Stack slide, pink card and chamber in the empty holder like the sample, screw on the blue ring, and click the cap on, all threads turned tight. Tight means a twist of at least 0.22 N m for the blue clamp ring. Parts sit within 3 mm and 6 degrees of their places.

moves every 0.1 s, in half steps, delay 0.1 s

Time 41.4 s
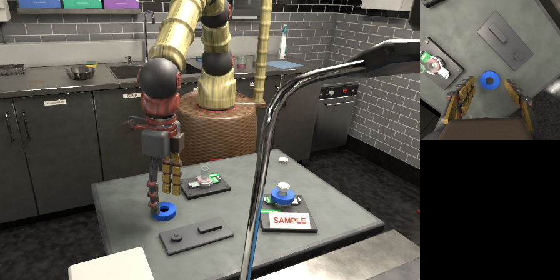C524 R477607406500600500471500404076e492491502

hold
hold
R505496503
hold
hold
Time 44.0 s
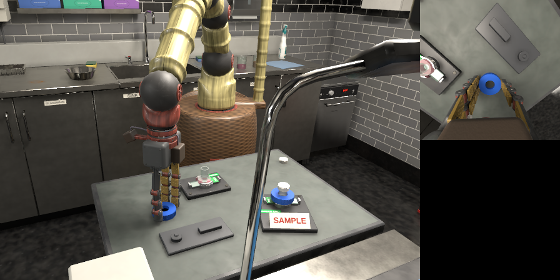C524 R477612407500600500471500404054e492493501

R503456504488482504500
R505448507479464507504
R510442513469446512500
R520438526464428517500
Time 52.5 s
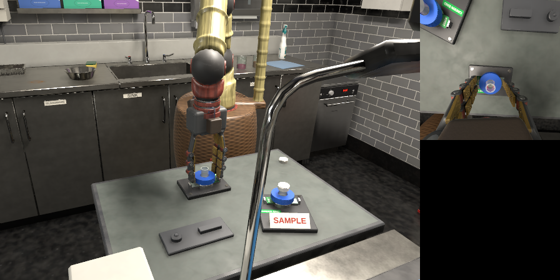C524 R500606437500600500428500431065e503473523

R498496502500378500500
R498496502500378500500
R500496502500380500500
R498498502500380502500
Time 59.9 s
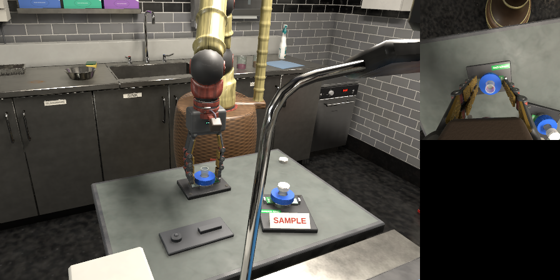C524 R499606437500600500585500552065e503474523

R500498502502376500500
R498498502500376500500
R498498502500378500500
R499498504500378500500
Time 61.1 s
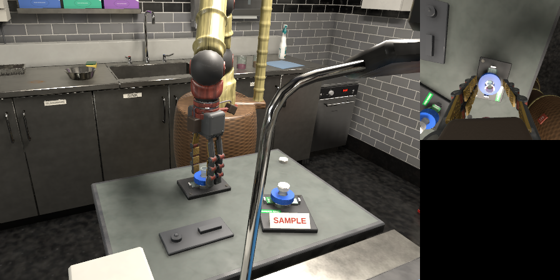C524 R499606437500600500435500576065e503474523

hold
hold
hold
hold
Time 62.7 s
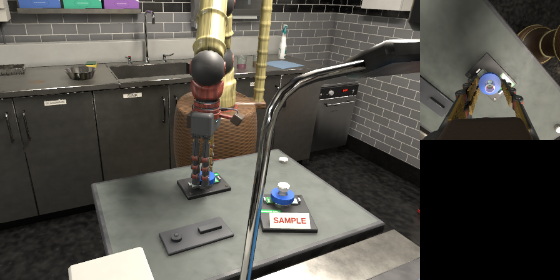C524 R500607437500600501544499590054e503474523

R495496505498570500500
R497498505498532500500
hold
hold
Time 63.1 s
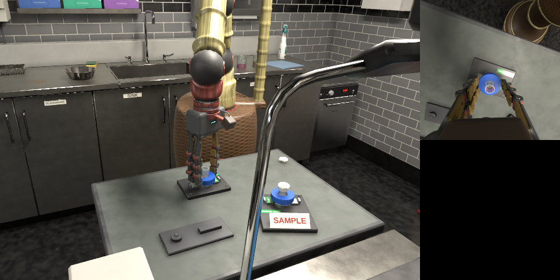C524 R499606437500600500569500573054e503474523

hold
R498498502500504500500
hold
hold
R498498502500504500512
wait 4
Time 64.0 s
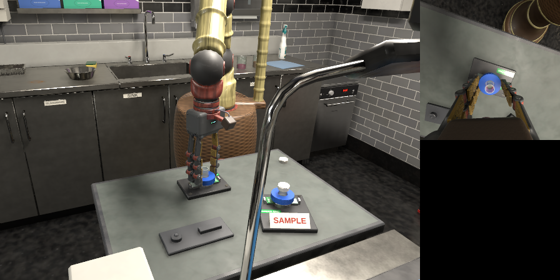C524 R499607437500600500570500572060e503474523

hold
R500488502
R500476502
R500462502498498500500
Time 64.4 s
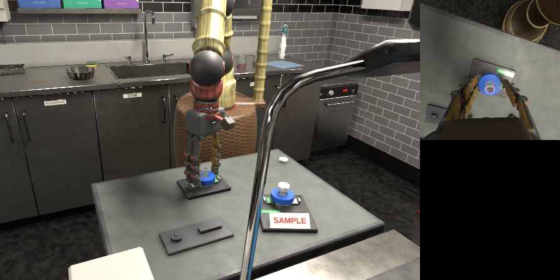C524 R499606437500600500570500571066e503473524

R503448504496494501500
R520448515488486502500
R549458533478472503500
R576478554470462502500
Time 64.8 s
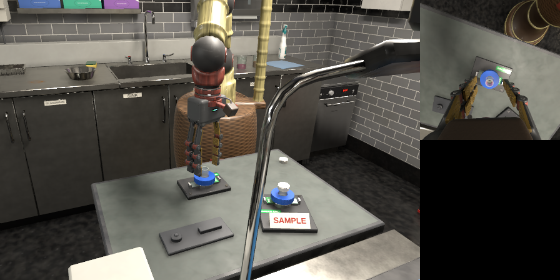C524 R502597438500600494565504575066e505467534

R591486562468456502500
R596494565472456502500
R598498563476456503500
R596500563482458503500
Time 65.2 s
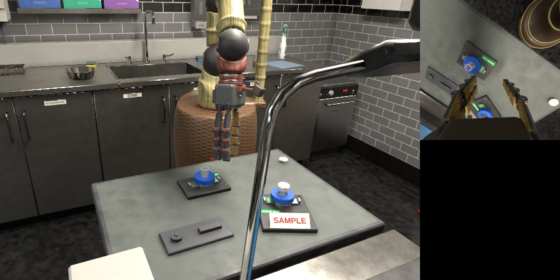C524 R520594450502596474540523588066e510461553

R596500565492458503500
R596498567503458504500
R598498567513456506500
R596504567521456509500
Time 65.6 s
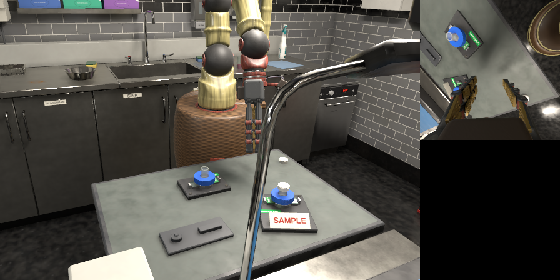C524 R540595463507595470512529595066e513459562

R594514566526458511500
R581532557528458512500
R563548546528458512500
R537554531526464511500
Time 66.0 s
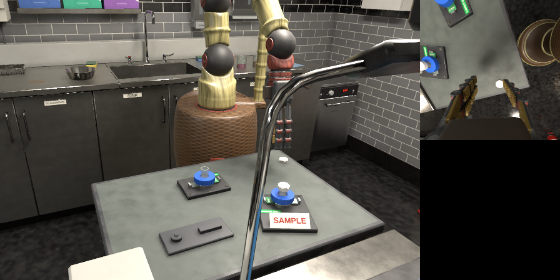C524 R557599476504599488482513597066e521461555

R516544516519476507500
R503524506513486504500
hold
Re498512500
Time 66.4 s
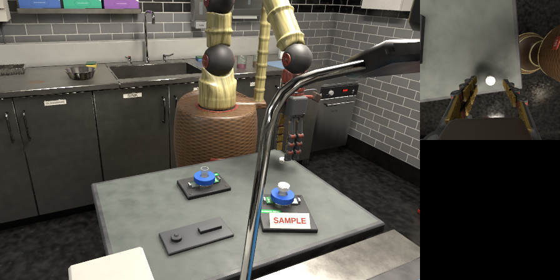C524 R561607478499600500466500594066e525465547

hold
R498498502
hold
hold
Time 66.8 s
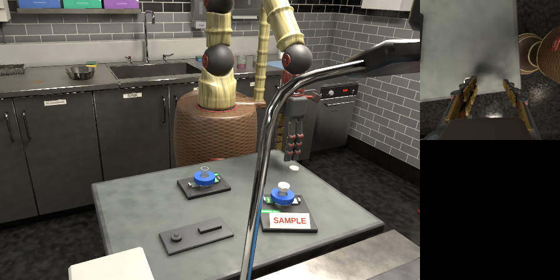C524 R561607479500600500466500594066e525465547

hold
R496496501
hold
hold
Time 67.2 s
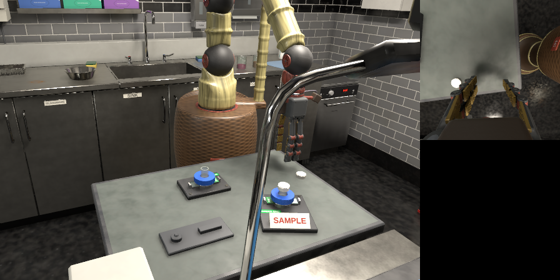C524 R561607478500600500466500594066e525465547

hold
R501492496500500500480
R504488485
R513490464
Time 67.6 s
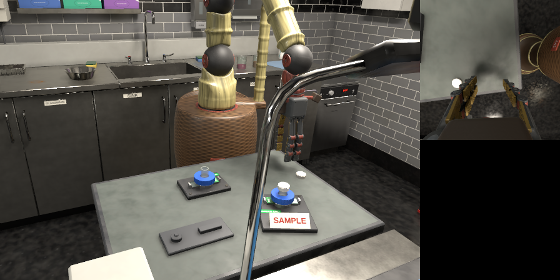C524 R562606477500600500466500594066e525466547

R519496445
R528500423
R530502415
R528514427
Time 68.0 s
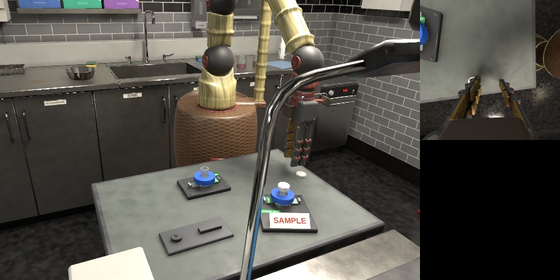C524 R567607463499600501466499594046e530470536

R519524447
R509526475
R501520492
R498510502
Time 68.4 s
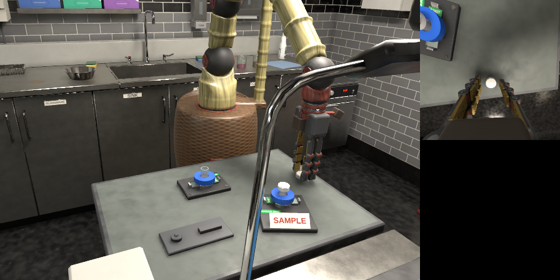C524 R570612455499600501466499594046e533475529

R498502502498500498500
R498496502
hold
hold
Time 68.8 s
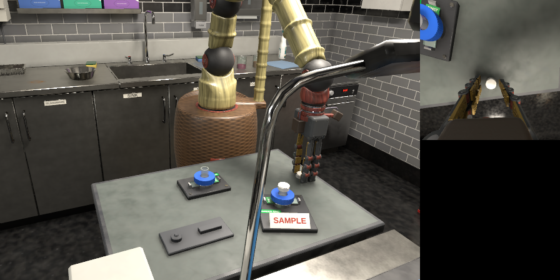C524 R570613456500600500466500594046e533475529

R498496502500500500467
hold
hold
hold
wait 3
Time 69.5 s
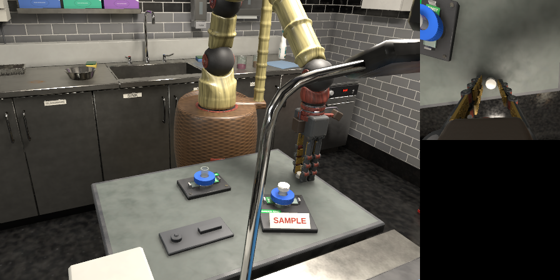C524 R570613456500600500466500594031e533475529

hold
hold
hold
hold
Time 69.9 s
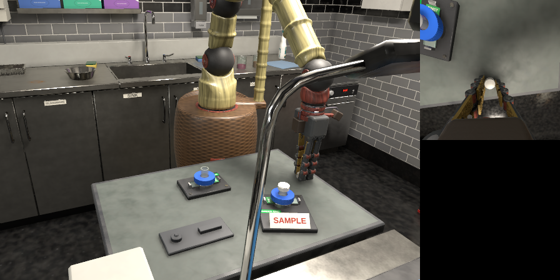C524 R570613456500600500466500594026e533475529

hold
R498490502
R496478503
R488464500494500497500
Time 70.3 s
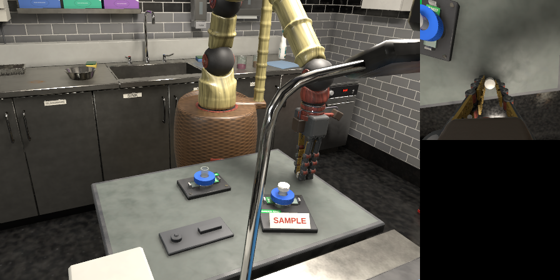C524 R570611456500600500466500594026e533475530

R471456494485500494500
R446454487476502489500
R421460481470502490500
R402468475469502492500
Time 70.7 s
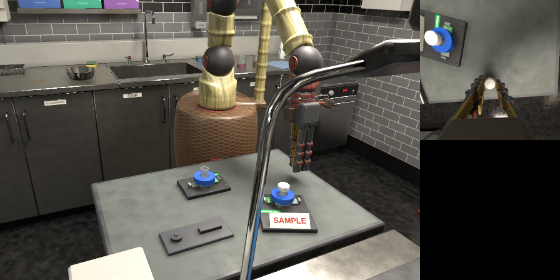C524 R561603453506599486467515593026e524468539

R393474471469502496500
R389476469474502500500
R387478471484502504500
R385478472497502508500
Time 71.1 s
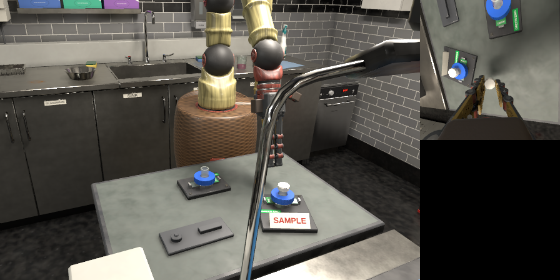C524 R539599447508595469469532589026e515464547

R383478472510502511500
R383478472519502509500e472510461
R383478474525504509500e472516445
R389482475531504508500e472520433
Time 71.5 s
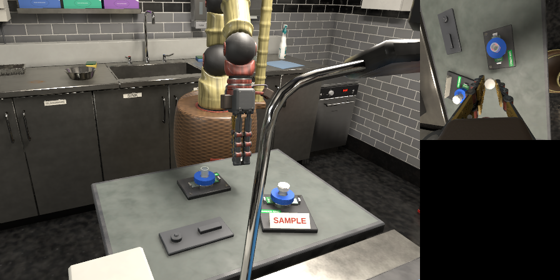C524 R516595441503598479469521593026e509465542

R398486478533502505500e471526423
R421494485529500504500
R450502491521500503500
R478504499510500503500
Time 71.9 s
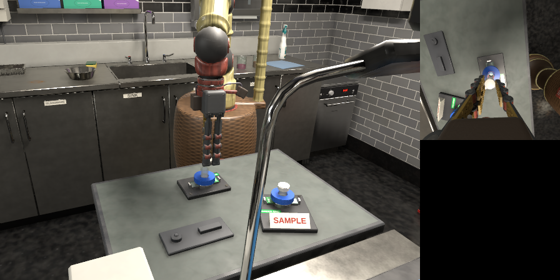C524 R500594437500600498469502595026e504470530

R494502503
hold
hold
hold
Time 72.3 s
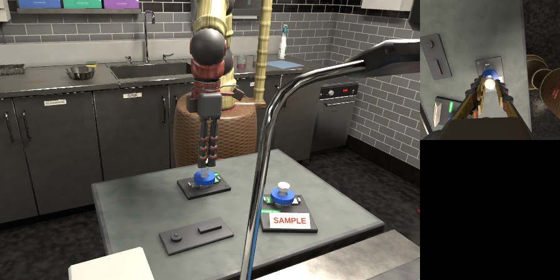C524 R499595437500600499469500595026e504470529

hold
hold
R500504502
R502512500
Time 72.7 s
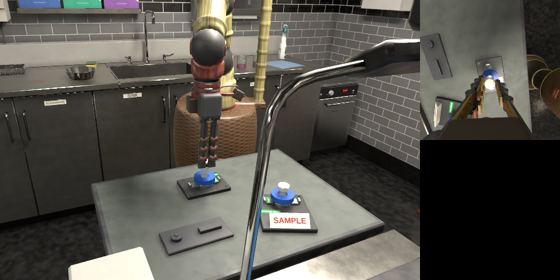C524 R499595437500600500469500595026e504470528

R502522500
R500524500
R498522502
R498530502
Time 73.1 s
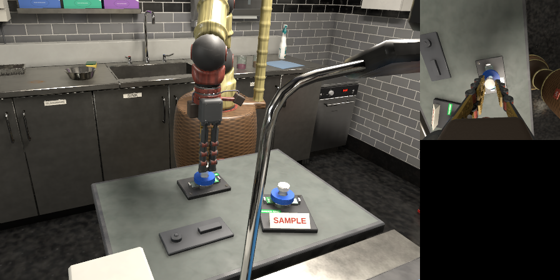C524 R500598436500600500469500595026e504472526

R498536502
R498540502
R499538504
hold
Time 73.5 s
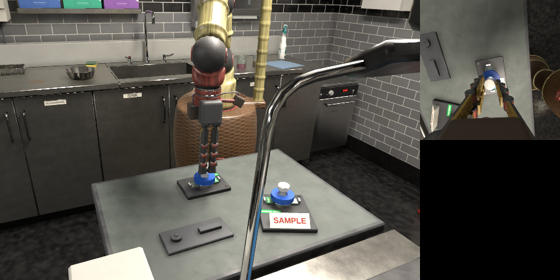C524 R500600436499600500469500595027e504473524

R501526504500500498500
R501524504
hold
R501516504
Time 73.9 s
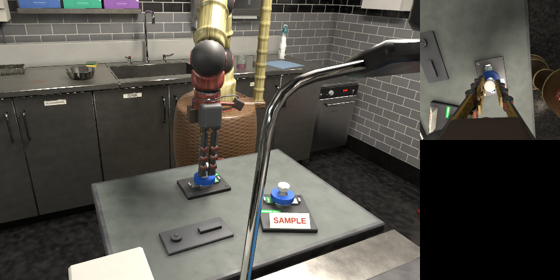C524 R500601436500600501469499595026e504474524

R501508504
R501502504
R501494504
R501490504
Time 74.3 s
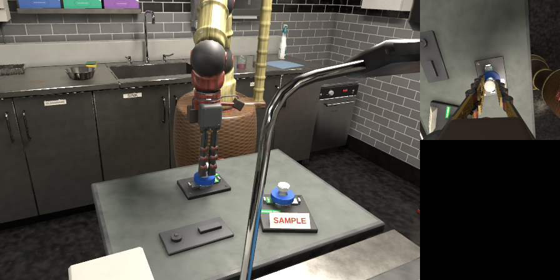C524 R500601436500600500469500595025e504473525

hold
hold
hold
R498496502
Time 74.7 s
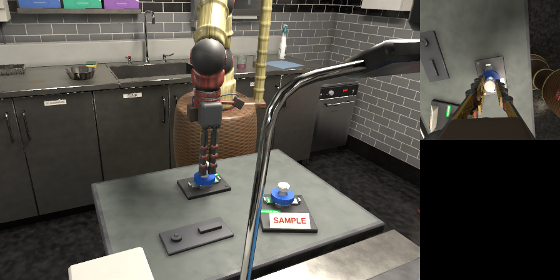C524 R500600436500600500469500595025e504472526

hold
R498500502
hold
hold
R498498502
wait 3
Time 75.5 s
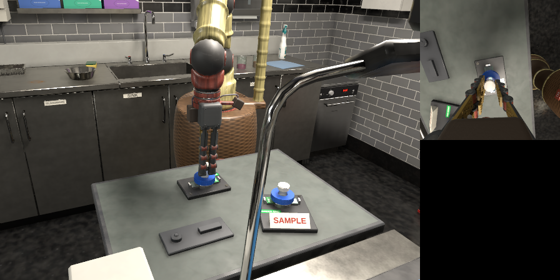C524 R500601436500600500469500595025e504473526

R500498502500500500520
hold
hold
R498496502
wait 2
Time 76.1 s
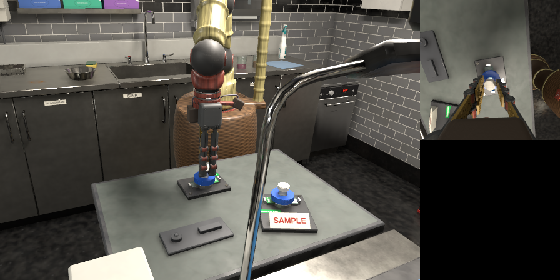C524 R500600436500600500469500595038e504473526

hold
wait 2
R500492502
R500484502
R498476502
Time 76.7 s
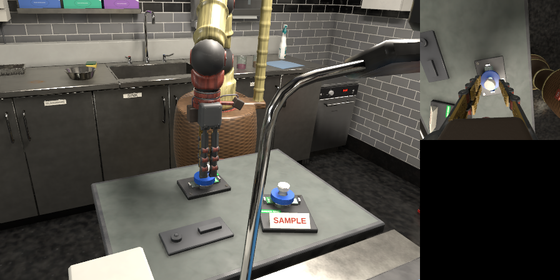C524 R500600436500600500469500595046e504472526

R498472502
R498476502
R498480502
R498488502
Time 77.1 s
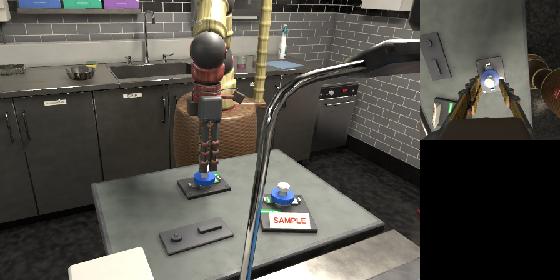C524 R500596436500600500469500595046e504471528

hold
hold
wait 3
R501498504
hold
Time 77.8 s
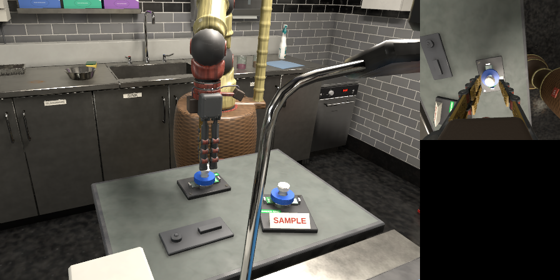C524 R500595436500600500469500595046e504470528

hold
hold
R498496502500500500461
hold
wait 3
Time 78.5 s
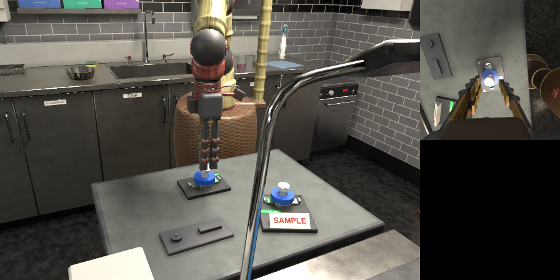C524 R500595437500600500469500595041e504470528

hold
hold
hold
hold
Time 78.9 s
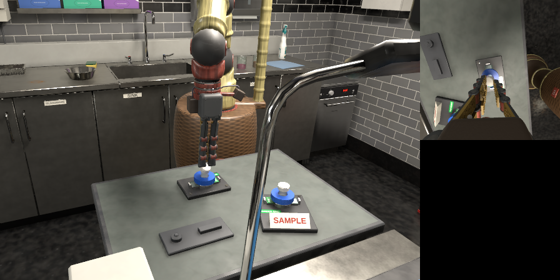C524 R500595437500600500469500595008e504470528

hold
R500498502
R500504502
R500510502
R498516502
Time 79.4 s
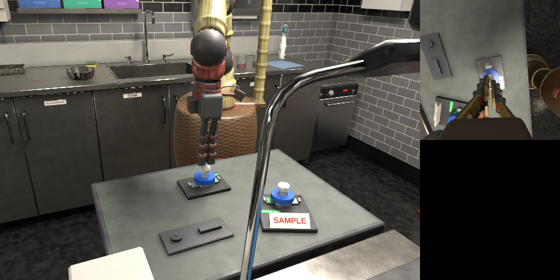C524 R500596437500600500469500595003e504471527

R498518500
R500522500
R500518500
R500522502
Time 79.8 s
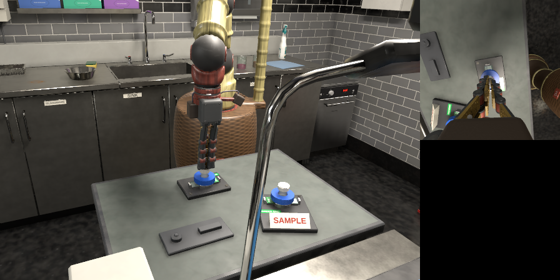C524 R500598436500600500469500595002e504472526

R500526502
R500526502
hold
hold
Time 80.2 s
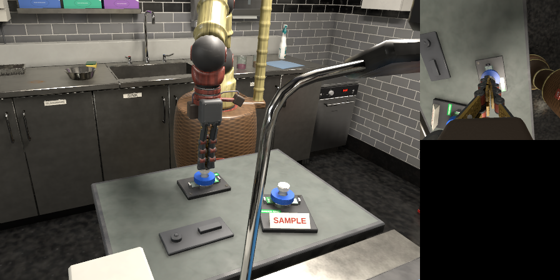C524 R500598436500600500469500595000e504472525

R499516504
R499504504
R499492504
R499482504
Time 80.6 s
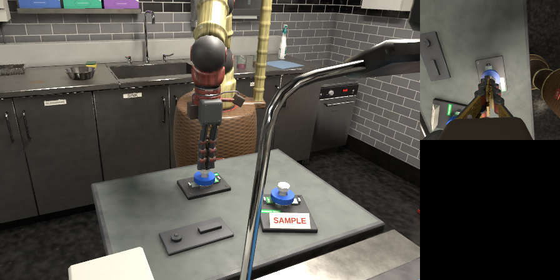C524 R500598436500600500469500595000e504472526

hold
R499486506
hold
hold
